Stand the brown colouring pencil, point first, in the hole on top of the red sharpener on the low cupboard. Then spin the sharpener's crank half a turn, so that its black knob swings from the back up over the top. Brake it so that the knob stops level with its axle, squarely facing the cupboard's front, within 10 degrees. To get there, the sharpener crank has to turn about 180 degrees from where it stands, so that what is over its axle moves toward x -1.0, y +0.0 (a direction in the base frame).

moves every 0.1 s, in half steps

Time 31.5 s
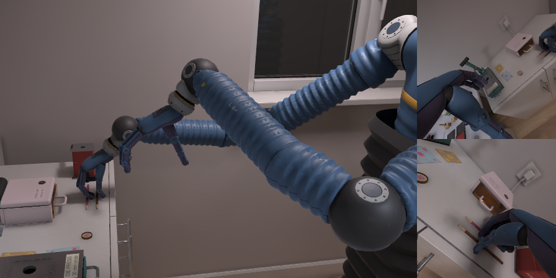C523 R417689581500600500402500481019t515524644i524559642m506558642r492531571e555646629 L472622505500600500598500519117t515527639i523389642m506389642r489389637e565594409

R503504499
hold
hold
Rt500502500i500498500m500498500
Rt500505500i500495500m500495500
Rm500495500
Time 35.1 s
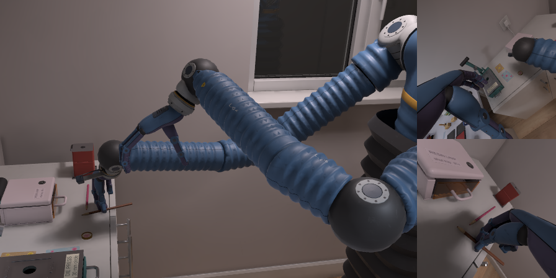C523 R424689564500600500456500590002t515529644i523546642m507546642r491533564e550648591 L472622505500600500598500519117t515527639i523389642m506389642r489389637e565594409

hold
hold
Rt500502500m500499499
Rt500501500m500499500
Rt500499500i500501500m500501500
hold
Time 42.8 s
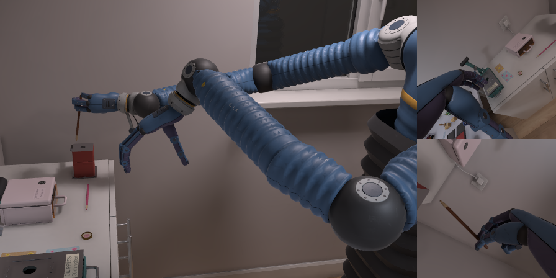C523 R398627626424509564435485425004t515532644i524552642m506551642r490536558e557613674 L472622505500600500598500519117t515527639i523389642m506389642r489389637e565594409

R503504504529474497500e509476525
R504506502524478497500
R504510502517484498500
R503512499510490499500t500510500
R502510501
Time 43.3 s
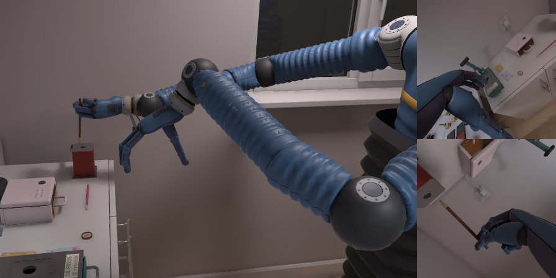C523 R397630626415500553447499415004t515532644i524552642m506551642r490536558e560609680 L472622505500600500598500519117t515527639i523389642m506389642r489389637e565594409

R503506499
hold
R503496499502500501500
R503494499
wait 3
R504494497
hold
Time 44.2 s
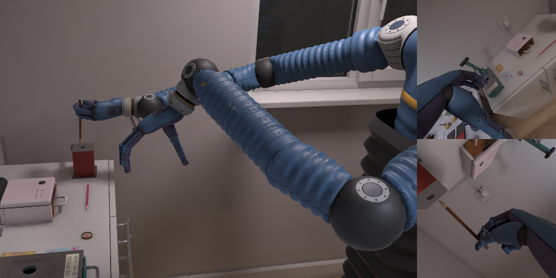C523 R397631626415500553447500415004t515532644i524552642m506551643r490536558e560609679 L472622505500600500598500519117t515527639i523389642m506389642r489389637e565594409

R504494497
hold
hold
R505498503
R508502507
R510508508
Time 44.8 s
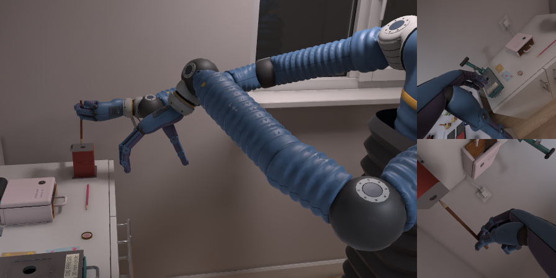C523 R398632627415500553447500415004t515532644i524552642m506551643r490536558e561610680 L472622505500600500598500519117t515527639i523389642m506389642r489389637e565594409

R508512507
R505514503
R503512499
R504506497
hold
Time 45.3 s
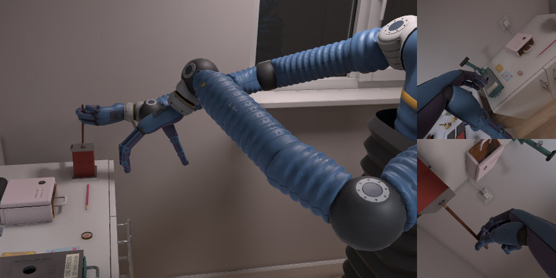C523 R399636628415500553447500415004t515532644i524552642m506551643r490536558e562612680 L472622505500600500598500519117t515527639i523389642m506389642r489389637e565594409

hold
hold
R503502495503500499500
R503510490505500498500
R504518484508500498500
R502520483510500499500
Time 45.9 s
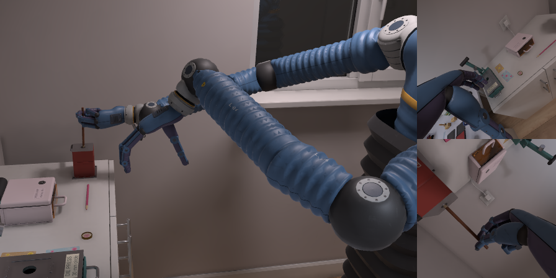C523 R399638626415499552448504415004t515532644i524552642m506551643r490536558e561613679 L472622505500600500598500519117t515527639i523389642m506389642r489389637e565594409

R502520488507500499500
R504520493
R504518497e493508487
R503512499e493508487
R503504499
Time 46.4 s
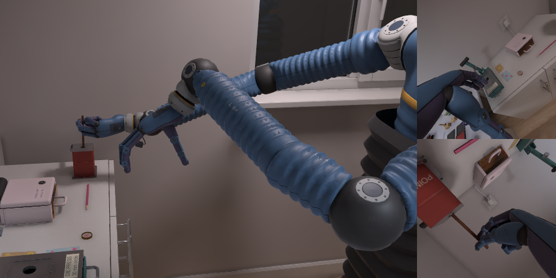C523 R399644625415497552447506415004t514532644i524552642m506551643r490536558e560615677 L472622505500600500598500519117t515527639i523389642m506389642r489389637e565594409

hold
hold
hold
Rt500505500i499497499m500497499
Rt501500500i500500501m500499500
Rt501500500i500501500m500501500
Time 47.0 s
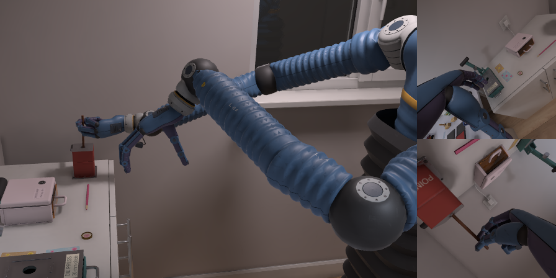C523 R399645625415498552447506415006t514531644i523553643m506551643r490536558e560615677 L472622505500600500598500519117t515527639i523389642m506389642r489389637e565594409

Rt501500500
Rt500499500i500501499m500501499
Ri500502500m500501500
Rt500495501i500505500m500505500r500500501
Rt500491500i500508500m500510500r500498506
Rt500489500i500510500m500511500r501496508
